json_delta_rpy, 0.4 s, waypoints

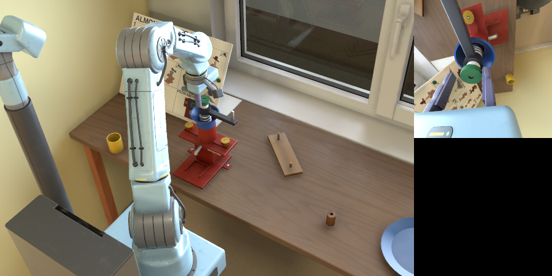R 495 189 262, 0 0 -100, -100 2 0, 52. Camera -475 -620 1295, 56 46 -68, 58 -81 -7

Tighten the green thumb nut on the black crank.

{"arm": {"position": {"x": 3.4, "y": 3.5, "z": 0.8}, "rotation": {"roll": 0.0, "pitch": 0.0, "yaw": -11.1}, "grip": 0.36}}
